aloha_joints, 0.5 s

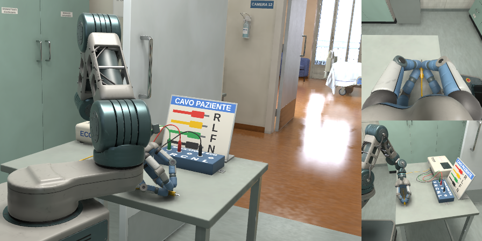R joints 22 -84 37 128 48 49 -111, 437 -35 834, 14 -77 -62, -77 31 -56, 12, tips 0 -13 155, 12 0 154, 0 18 157, -18 0 157. Torso joints 538. Camera -436 -691 1270, 79 57 -22, 59 -81 5
[0.388, -1.464, 0.640, 2.228, 0.846, 0.861, -1.945, 0.08, 0.000, -0.013, 0.155, 0.012, 0.000, 0.154, 0.000, 0.018, 0.157, -0.018, 0.000, 0.157, 0.538]

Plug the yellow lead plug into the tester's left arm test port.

[0.376, -1.457, 0.594, 2.241, 0.876, 0.886, -1.982, 0.00, 0.000, -0.013, 0.155, 0.012, 0.000, 0.154, 0.000, 0.012, 0.154, -0.012, 0.000, 0.154, 0.539]
